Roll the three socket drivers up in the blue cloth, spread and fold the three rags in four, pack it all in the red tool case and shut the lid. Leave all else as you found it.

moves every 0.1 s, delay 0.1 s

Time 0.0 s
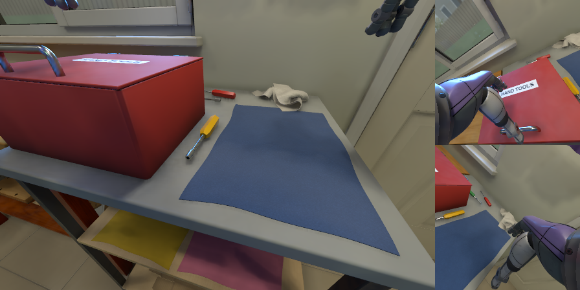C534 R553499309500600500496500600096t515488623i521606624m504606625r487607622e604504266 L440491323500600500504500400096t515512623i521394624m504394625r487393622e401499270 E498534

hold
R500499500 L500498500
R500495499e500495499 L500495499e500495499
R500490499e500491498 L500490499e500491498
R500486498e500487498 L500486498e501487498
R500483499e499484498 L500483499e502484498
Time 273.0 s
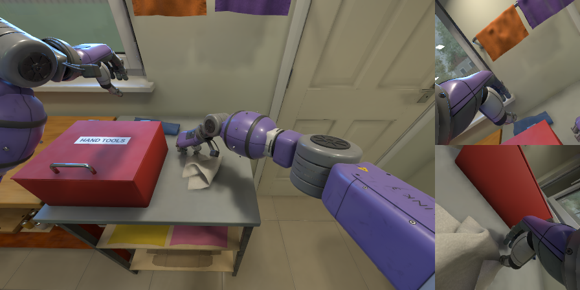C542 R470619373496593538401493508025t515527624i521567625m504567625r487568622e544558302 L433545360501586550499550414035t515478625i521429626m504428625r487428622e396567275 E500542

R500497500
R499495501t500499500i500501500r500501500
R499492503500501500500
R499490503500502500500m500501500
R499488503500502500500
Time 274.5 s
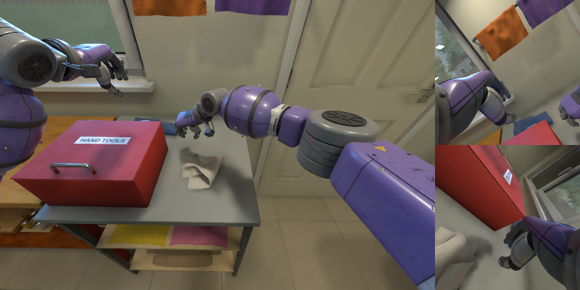C542 R470601377500594535403492521031t515524624i521570625m504570625r487571622e545547305 L433545360501586550499550414035t515478625i521429626m504428625r487428622e396567275 E500542

hold
L497500496498502497500i500499500
L494500492497505494500t500501500m500499500r500499500
L491500489496507491500
L490500488495507490500t500502500i500499500m500498500r500498500
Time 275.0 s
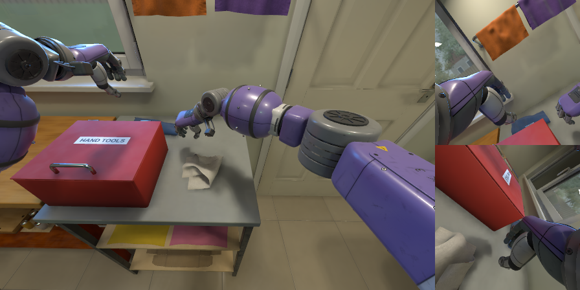C542 R470601377499594535403491521031t515524624i521570625m504570625r487571622e545547305 L432545359506587548498548412035t515478625i521428626m504428625r487428622e394567273 E500542

L489499487494508488500i500499500
L488500486493508488500t500502500i500498500m500498500
L487500484493508487500m500499500
L487500483493509485500t500502500i500498500m500499500r500498500
L487501483492509484500m500499500
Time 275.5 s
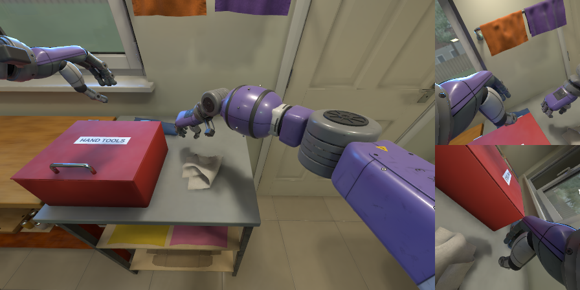C542 R470601377499594535403491521031t515524624i521570625m504570625r487571622e545547305 L428545351530588536495539408040t515480625i521426626m504426625r487426622e389567266 E500542

L486501483492509484500t500502500i500498500m500498500
L486501483491509485500i500499500
L486501482491508485500t500502500i500499500m500498500r500498500
L487501482491507484500i500499500m500499500
L487502483491507485500i500498500m500499500
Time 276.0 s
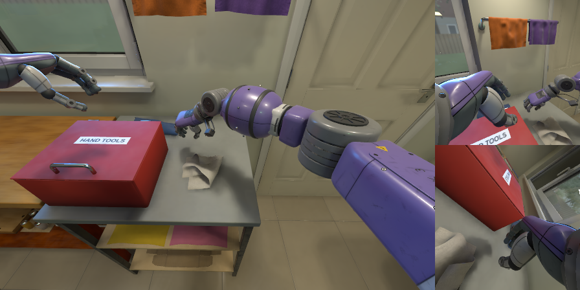C542 R470601377499594535403491521031t515524624i521570625m504570625r487571622e545547305 L422545341559579517490528404044t515483625i521424626m504423625r487424622e387569260 E500542

L488502484491507485500
L489502485492506486500t500502500m500499500r500499500
L489502486492505487500m500499500
L490501486492504488500i500499500m500498500r500498500
L492501488493504489500m500499500
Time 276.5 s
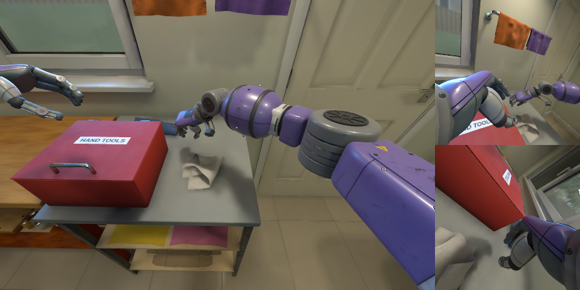C542 R470601377499594535403491521031t515524624i521570625m504570625r487571622e545547305 L416545332579562498485517403048t515485625i521422626m504422625r487422622e387572258 E500542

L493502489494503491500i500499500m500499500
L494502492495502493500
L495501494496502494500
L497500496
hold
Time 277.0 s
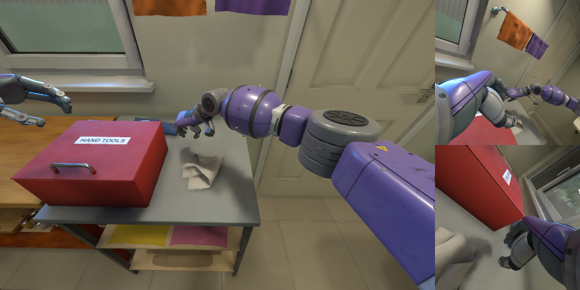C542 R470601377499594535403491521031t515524624i521570625m504570625r487571622e545548305 L413545326587548489482509402049t515485625i521421626m504421625r487420622e387573256 E500542

hold
hold
R498500500
R494498499500499502500
R488494497501498506500e500498500
R480488494501498511500e502499500
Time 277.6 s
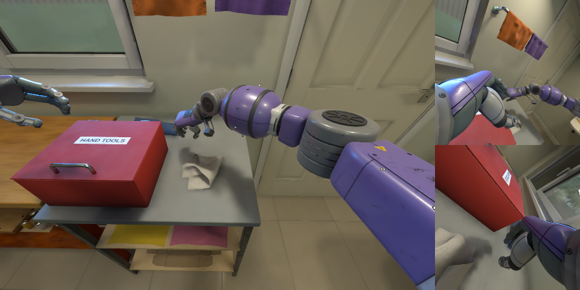C542 R469601377498594535403490521031t515524624i521570625m504570625r487571622e545548305 L412545326587547488482509402049t515485625i521421626m504421625r487420622e387573256 E500542

R473482493502498516500e502501500
R466476491502498521500e502503499
R463468490502499525500e503503499
R465463490502501528500e503504500
R469458492501505530500e504506499
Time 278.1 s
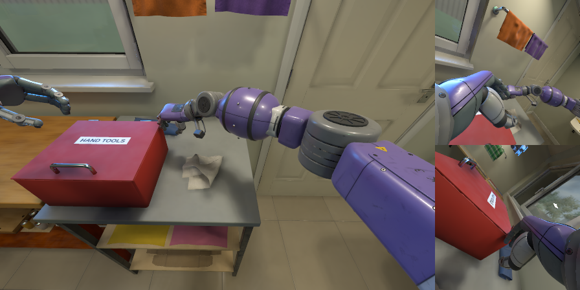C542 R453590373468587538410460517031t515524624i521570625m504570625r487571622e546548305 L413545326587547488482509402049t515485625i521421626m504421625r487420622e387573256 E500542

R475453496500509531500e504506499
R482452499498512532500e504507499
R492457503495516530500e504508498
R502466507491521527500e504508498
R512478511487525522500e504508498
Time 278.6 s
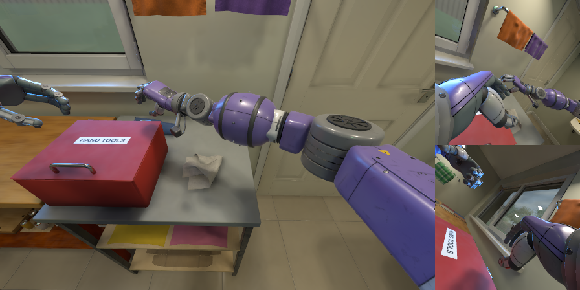C542 R441565372435561546448421531031t515524624i521570625m504570625r487571622e548550304 L413545326587547488482509402049t515485625i521421626m504421625r487420622e387573256 E500542

R519494510483526517500e504508498
R523508506479526511500e503507498
R525524499475525505500e503506498
R526536490472523499500e503505499
R526544480470520493500e503504499
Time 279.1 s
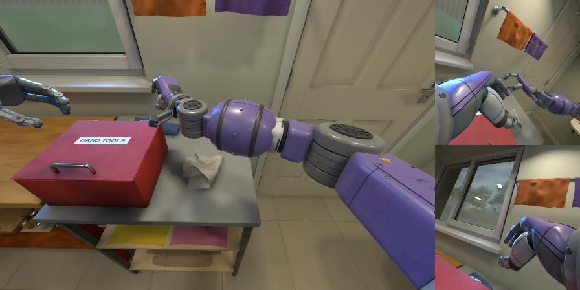C542 R450564376443561555492429570031t515524624i521570625m504570625r487571622e549553303 L413545326587547488482509402049t515485625i521421626m504421625r487420622e387573256 E500542

R525547470470516489500
R525546461470512485500
R524543454471508483500
R522536452473504483500
R522530451475501483500
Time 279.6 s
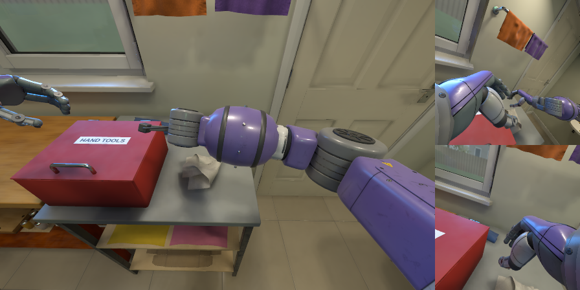C542 R464588358471592527505474596031t515524624i521570625m504570625r487571622e551555303 L412545326587547488482509402049t515485625i521421626m504421625r487420622e387573256 E500542

R521522456478499484500
R518516461481498486500
R514510470486498490500
R510506479490498493500
R506503488494499495500
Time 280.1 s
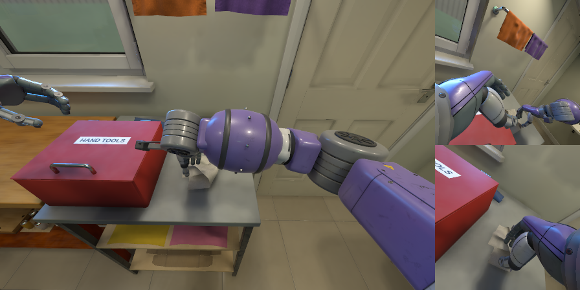C542 R475600335495600491502509600031t515524624i521570625m504570625r487571622e552556302 L412545326587547488482509402049t515485625i521421626m504421625r487420622e387573256 E500542

hold
R500501500
hold
R500500500
R500501500
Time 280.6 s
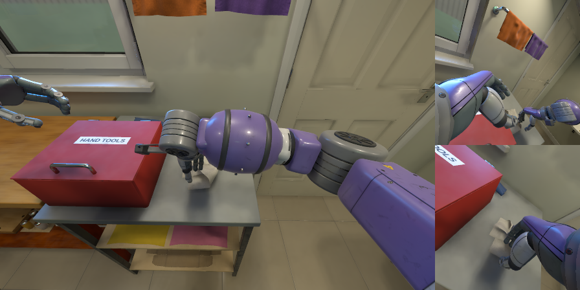C542 R477601331500599486501514599031t515524624i521570625m504570625r487571622e552556302 L413545326587547488482509402049t515485625i521421626m504421625r487420622e387573256 E500542

R500510502
R500520504
R499527505
R499528504
R499527503
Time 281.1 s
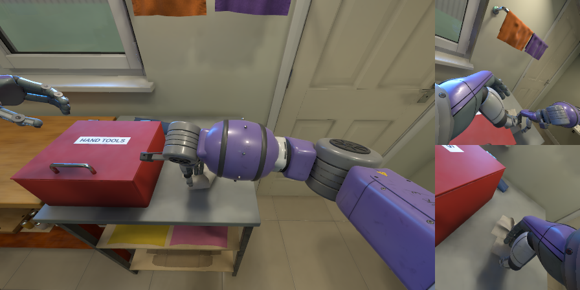C542 R477609333500599486501514599031t515524624i521570625m504570625r487571622e551560301 L413545326587547488482509402049t515485625i521421626m504421625r487420622e387573256 E500542

R500523502
R500519501
R500514501
R499511500
R500508500
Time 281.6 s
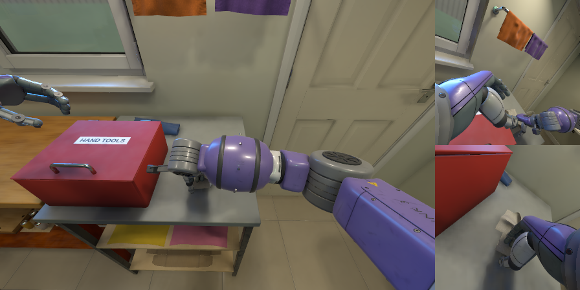C542 R477619334500599486501514599031t515524624i521570625m504570625r487571622e551565299 L412545326587547488482509402049t515485625i521421626m504421625r487420622e387573256 E500542

R500504500
hold
R500501500500499500500
hold
Ri499501501
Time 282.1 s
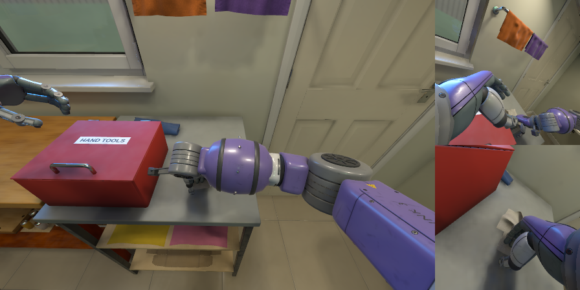C542 R477621334500599486500514599031t515524624i521570625m504570625r487571622e551566299 L412545326587547488482509402049t515485625i521421626m504421625r487420622e387573256 E500542

R500500499
R500500496
R501501493
R501501491
R501501489
R501501490
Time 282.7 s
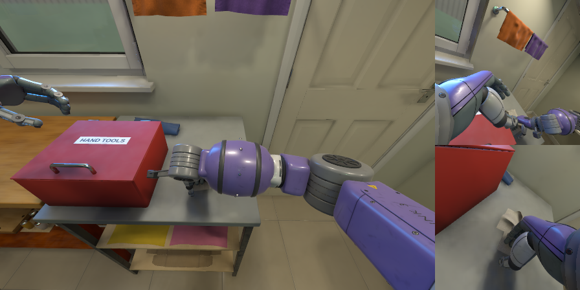C542 R477620331500599487500513599032t515524624i520571626m504570625r487571622e551567298 L412545326587547488482509402049t515485625i521421626m504421625r487420622e387573256 E500542

R500501492e502499500
R500501496i501500499
R500501498
Ri501499499
hold
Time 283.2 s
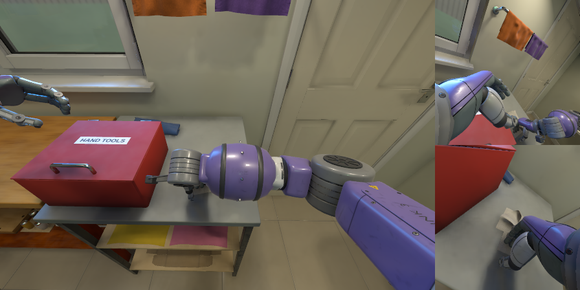C542 R477621328500599486500514599032t515524624i521571625m504570625r487571622e552567298 L412545326587547488482509402049t515485625i521421626m504421625r487420622e387573256 E500542

R500501499
R503501496500498500500
R505500491500495500500i500500501
R508500487500492500500
R509501485500491500500
R511501483499489500500i499499500
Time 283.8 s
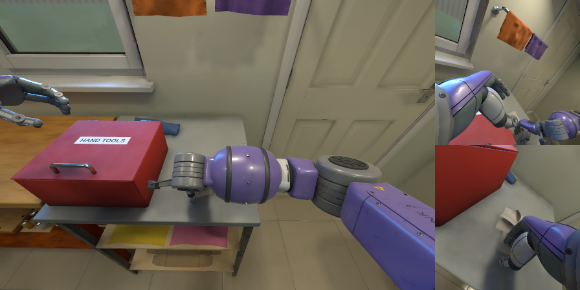C542 R479621325501599487494513599032t515524624i522571626m504570625r487571622e556567298 L412545326587547488482509402049t515485625i521421626m504421625r487420622e387573256 E500542

R511501481499488500500
R512501480499488500500
R512501480500488500500e520496496
R513501480500488500500
R513501480499488500500
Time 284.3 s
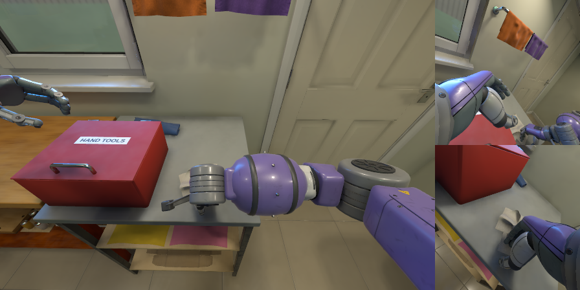C542 R485621316503599487474513596031t515524624i521570626m504570625r487571622e566567296 L412545326587547488482509402049t515485625i521421626m504421625r487420622e387573256 E500542

R512501480499488500500
R511501481500489499500
R510501484500490499500
R509501486499491500500
R507501488499492500500i501500500
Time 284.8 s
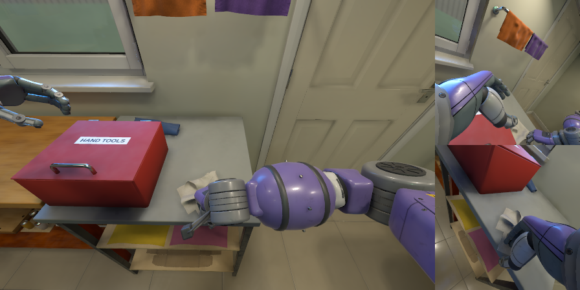C542 R491621306506599488455513589031t515524624i521570625m504570625r487571622e575566293 L412545326587547488482509402049t515485625i521421626m504421625r487420622e387573256 E500542

R505501491499494500500
R503501495
hold
hold
hold
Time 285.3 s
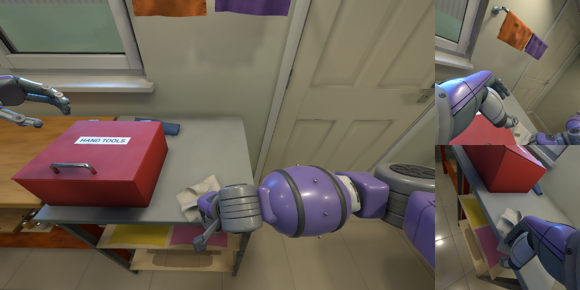C542 R493621302507599488448514584031t515524624i521570625m504570625r487571622e579565291 L413545326587547488482509402049t515485625i521421626m504421625r487420622e387573256 E500542

R501499498504503502500t500498500i500503500m500502500r500502500
R501498495508505504500t500497500i500504500m500503500r500503500e503506496
R501497493511507506500t500496500i499505500m500504500r500504500e503510493
R500497493513508507500i499502500e502514491
R500499494514508507500t500498500i500501500m500502500
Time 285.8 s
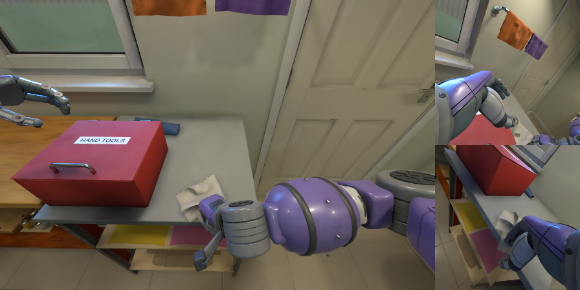C542 R493620300500600500454500589038t515521624i521574625m504574625r487574622e580568289 L412545326587547488482509402049t515485625i521421626m504421625r487420622e387573256 E500542

R500501495514507506500t500498500i500501500m500502500r500501500
R500503496514506506500m500501500
R499504497514506506500m500501500r500501500
R499506496515507505500t500499500e494519489
R498506496516507505500r500501500
